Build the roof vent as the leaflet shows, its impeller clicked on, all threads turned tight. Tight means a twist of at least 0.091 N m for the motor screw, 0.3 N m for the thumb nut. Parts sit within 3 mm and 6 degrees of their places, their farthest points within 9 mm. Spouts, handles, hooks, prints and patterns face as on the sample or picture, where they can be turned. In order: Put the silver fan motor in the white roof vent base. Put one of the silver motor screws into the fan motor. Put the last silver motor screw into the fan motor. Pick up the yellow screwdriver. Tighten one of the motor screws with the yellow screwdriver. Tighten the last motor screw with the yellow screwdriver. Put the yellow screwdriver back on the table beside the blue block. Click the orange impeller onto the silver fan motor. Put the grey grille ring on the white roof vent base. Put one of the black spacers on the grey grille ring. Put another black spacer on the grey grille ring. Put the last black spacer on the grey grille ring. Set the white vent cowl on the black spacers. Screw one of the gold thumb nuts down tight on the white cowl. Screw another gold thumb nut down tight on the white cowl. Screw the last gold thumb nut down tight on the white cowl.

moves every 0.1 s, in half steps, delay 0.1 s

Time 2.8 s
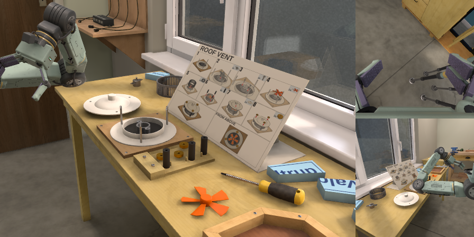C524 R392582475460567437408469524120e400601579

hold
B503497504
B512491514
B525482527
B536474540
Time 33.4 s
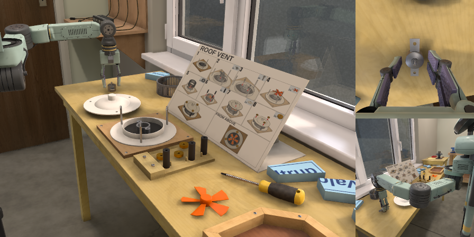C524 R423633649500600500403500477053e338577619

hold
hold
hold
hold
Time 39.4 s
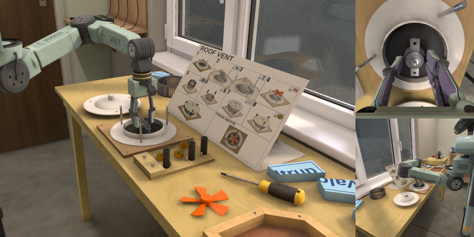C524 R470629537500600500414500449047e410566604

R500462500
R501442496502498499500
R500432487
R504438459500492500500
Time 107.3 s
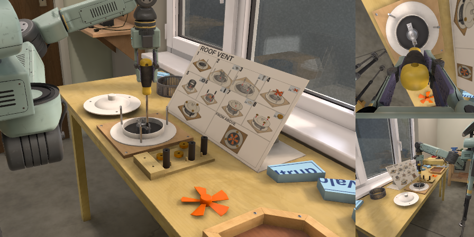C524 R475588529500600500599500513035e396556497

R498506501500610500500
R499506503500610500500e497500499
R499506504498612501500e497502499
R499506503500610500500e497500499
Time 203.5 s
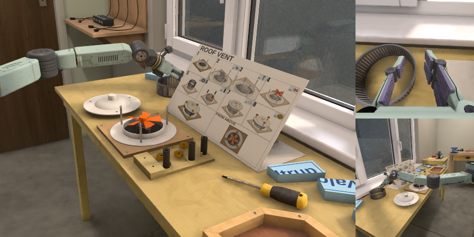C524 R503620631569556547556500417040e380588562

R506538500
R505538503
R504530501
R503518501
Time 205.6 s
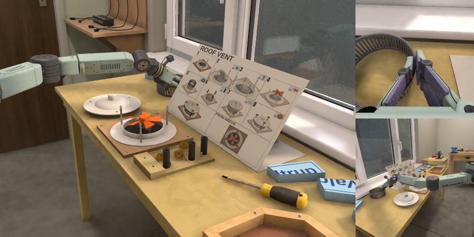C524 R505629631569556547556500417004e382593561

R496414482500498500500
R493410460498496501500
R490414442499494503500
R488426424501494502500
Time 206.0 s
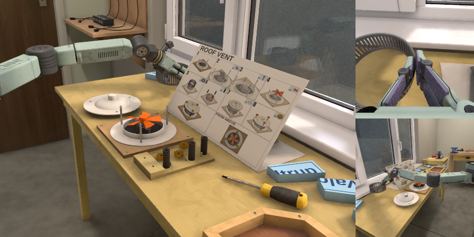C524 R504612627568556548557500418004e379583562

R486438412500492500500
R484454404498492501500
R484464400498492501500
R484474398499490503500
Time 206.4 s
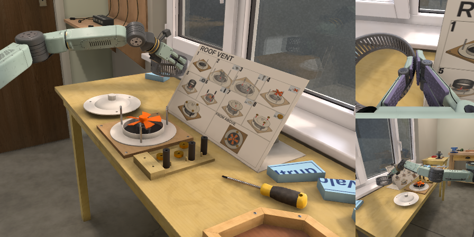C524 R501598608565556551562500422004e372572562

R483480394499490503500
R481486390498490501500
R481490390500490500500
R483494394501490502500
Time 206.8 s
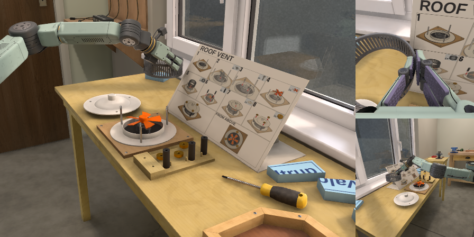C524 R497593585561557556568500426004e370565561

R482500392499490503500
R481502390500490500500e530490490
R481504390500490500500e540506493
R482510392500490500500e547502489
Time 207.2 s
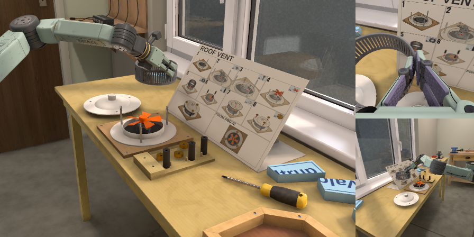C524 R492593562556556560573500432004e374561559

R482516392500490500500
R481526395501490502500
R483536401501490502500
R487554414500492500500
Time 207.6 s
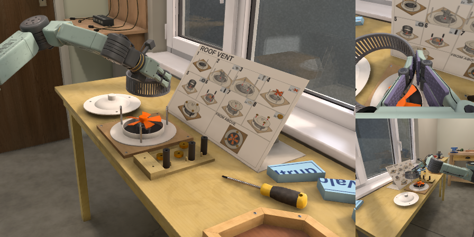C524 R489595542553556564577500437004e385560555

R489568434500494500500e552508479
R493562465e533504485
R498546486
R499524496
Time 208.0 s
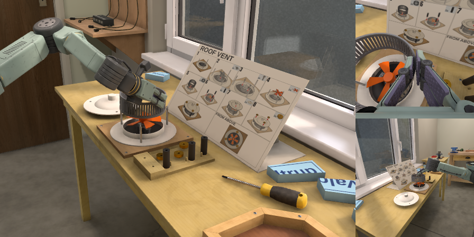C524 R485608525549555567581500441004e396561551

hold
R500500500
hold
hold
hold
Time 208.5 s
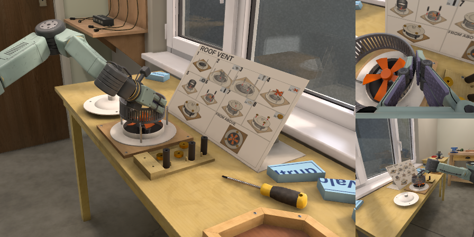C524 R485611525549556567581500441004e396562551

R500516500497500497500
R500532500494500496500
R500538500494500494500
R500534500496500493500
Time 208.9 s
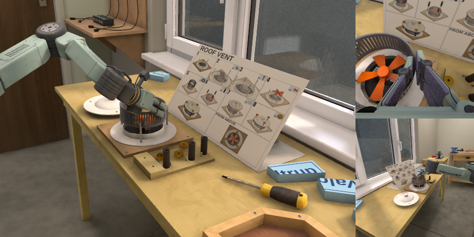C524 R485616525550557565581496441004e396565552

R497526499
R498520501
R500520500
R500524500
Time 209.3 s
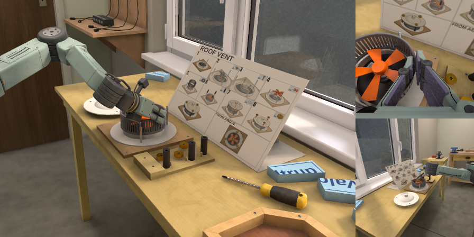C524 R485622525552556565581493441004e396569553

R500524500
R500516500
R499508498
hold
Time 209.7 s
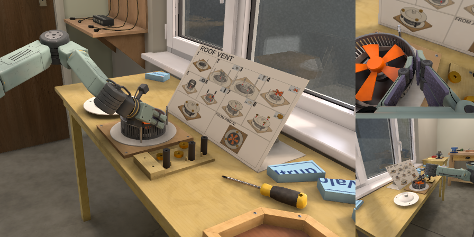C524 R485626525552556565581493441004e397571553

hold
R500504500498500501510
R500504500498500501507
hold
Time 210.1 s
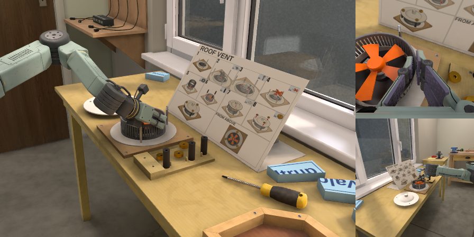C524 R485626525552556565581493441008e397571553

hold
hold
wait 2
R500482500
R500464500
